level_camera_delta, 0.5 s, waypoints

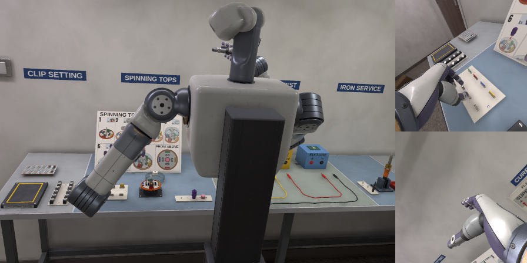R 107 164 1480, -92 -11 39, 40 -8 91, 96, tips 15 -12 123, 21 106 124, 4 106 125, -13 107 122, -28 104 102. L -312 718 1245, -2 97 25, 100 4 -8, 11, tips 15 -28 125, 15 -65 126, 7 -44 74, -10 -40 66, -22 -39 59. Base. Camera 1594, 3 35 94, 100 -8 0

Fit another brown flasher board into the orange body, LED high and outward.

R500500500 L467537489493468501501t500500500i500500500m500500499r500500500l500500500 B500500500
